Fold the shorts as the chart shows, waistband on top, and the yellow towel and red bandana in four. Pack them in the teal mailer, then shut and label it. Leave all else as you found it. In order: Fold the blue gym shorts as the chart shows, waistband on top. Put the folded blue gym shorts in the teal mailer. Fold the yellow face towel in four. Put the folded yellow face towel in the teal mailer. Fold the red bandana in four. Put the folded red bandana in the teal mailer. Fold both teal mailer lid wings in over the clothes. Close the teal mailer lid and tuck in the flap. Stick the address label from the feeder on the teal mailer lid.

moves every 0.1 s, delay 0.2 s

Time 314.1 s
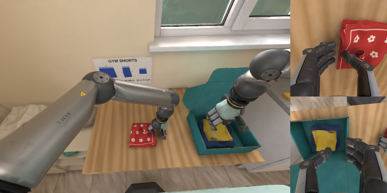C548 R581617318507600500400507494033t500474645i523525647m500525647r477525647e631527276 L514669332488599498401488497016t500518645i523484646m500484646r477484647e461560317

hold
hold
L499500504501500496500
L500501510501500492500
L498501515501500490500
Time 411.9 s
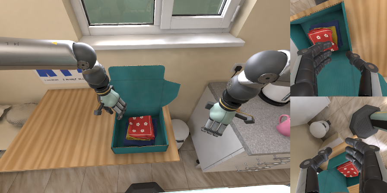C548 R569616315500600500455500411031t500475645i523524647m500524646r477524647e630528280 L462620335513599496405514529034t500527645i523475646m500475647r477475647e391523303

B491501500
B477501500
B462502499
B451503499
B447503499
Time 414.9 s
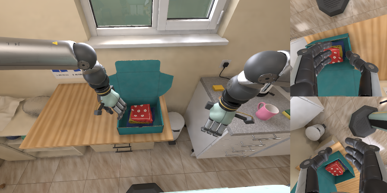C548 R569617315500600500455500411031t500475645i523524647m500524646r477524647e630528281 L462620336513599496405514529034t500527645i523475646m500475647r477475647e391523303

hold
R491491517500497502500t500498500i500501500m500501500r500501500 L491490511502507499500t500501500i500499500m500499500r500499500
R484484535501494503500r500502500 L482481524503514499500t500502500i500498500m500498500r500498500
R480482542501493503500t500497500i500502500m500503500r500503500 L478479530504517499500
R480484541500494504500t500499500i500501500m500502500r500501500e479485522 L479481529504517499500
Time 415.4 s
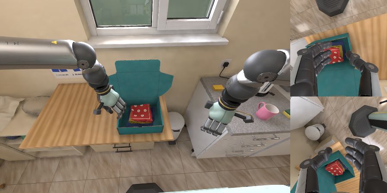C548 R568615318499600500457500410032t500475645i523524647m500524646r477524647e629527282 L460618338513599497407514533034t500527645i523475647m500475647r477475647e390522303

R482485539500494504500t500498500i500502500m500503500r500502500 L481482527504517499500t500502500i500498500m500498500r500499500
R484485537501493504500m500501500 L483483525504516499500r500499500
R485487536501493504500t500497500i500503500m500502500r500503500 L485484524504516499500t500502500i500498500m500498500r500498500
R486489536501494504500t500499500i500501500m500501500r500501500 L486486524504517499500
R486492536501494504500t500497500i500503500m500503500r500503500 L487489525504517500500t500502500i500498500m500498500r500498500e513491504
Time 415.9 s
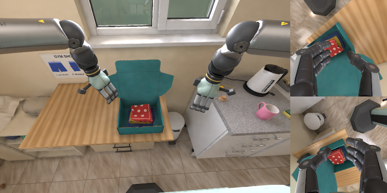C548 R558607341492600500469497405037t500472645i523526647m500527647r477526647e618520293 L450608354515599499422513562039t500529645i523473647m500472647r477473647e391517300

R486493536501493504500t500499500i500501500m500501500r500501500 L488491525504517499500
R488495534501493504500t500497500i500503500m500503500r500503500e476496518 L490493524504516499500t500502500i500498500m500498500r500498500
R488496533502494504500e475496517 L491495523505516499500
R489497532502494503500 L492498522504514499500
R490498531502495502500 L493499521503512499500i500499500
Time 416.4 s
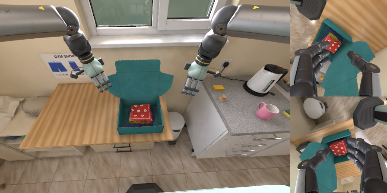C548 R551603362484599499481496402042t500469645i523529647m500529647r477529647e606517304 L444603368517599500446509584044t500531645i523470647m500470647r477470647e397513301

R490500530502495502500 L494500521503511498500e514511513
R490500530501495502500 L494500521503511498500e514513513
R490501529501495502500 L494501520503511498500e517513514
R491501529502495503500 L494502520503511498500e520513514
R492503527502495503500 L495503519503511498500e522514514
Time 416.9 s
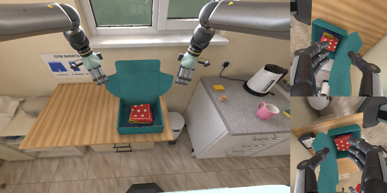C548 R545602380480598499492497400045t500468645i523531647m500531647r477531647e592517313 L440602381521598501469505595045t500532645i523469647m500469647r477469647e403516306

R493504527502495502500 L496504518503511498500e525516515
R494505526502495502500 L498505518503510498500e528519516
R494506523502495502500 L498506516503509499500e527518514
R496503513 L499503509502506499500e519512509
R499500502 L500500501e510508505
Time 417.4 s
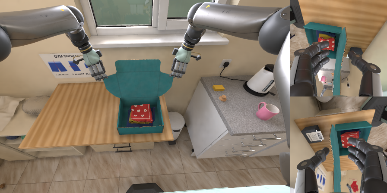C548 R541604396475597499502499400045t500468645i523531647m500531647r477531647e574522321 L438605392525597501489502599045t500532645i523469647m500469647r477469647e414523313

hold
hold
R500499497500500500500
hold
R499506499t500501500 L501505499t500499500
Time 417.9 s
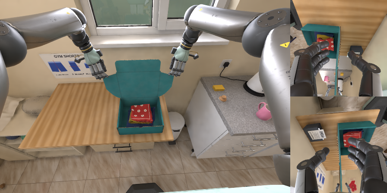C548 R540605400474597499505500400045t500468645i523531647m500531647r477531647e569524322 L438605395526596501495500600045t500532645i523469647m500469647r477469647e418525315

R497514499t500505499i500498500m500498500r500498500 L502513500t500496500i500502500m500502500r500502500
R495518498t500502500m500499500 L503518500t500498500i500501500
R496517498t500505500i500495500m500495500r500495500 L503518499t500496500i500505500m500505500r500505500
R497515497t500505500i500495500m500495500r500495500 L503516498t500495500i500505500m500505500r500505500
R497514497t500505500i500495500m500495500r500495500 L503514498t500495500i500505500m500505500r500505500
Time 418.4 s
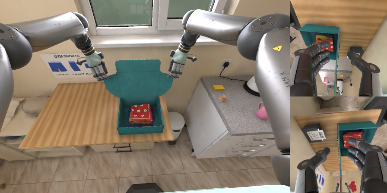C548 R539610401474597499505500400042t500470645i523530647m500530647r477530647e568527323 L439610396526597501495500600042t500530645i523470647m500470647r477471647e419529316

R496513497t500505500i500495500m500495500r500495500 L503513497t500495500i500505500m500505500r500505500
R496512497t500505500i500495500m500495500r500495500 L504512497t500495500i500505500m500505500r500505500
R497510497t500505500i500495500m500495500r500495500 L503510497t500495500i500505500m500505500r500505500
R499507497t500505500i500495500m500495500r500495500 L502507498t500495500i500505500m500505500r500505500
R500504497t500501500i500499500m500499500r500499500 L501503498t500499500i500501500m500501500r500501500
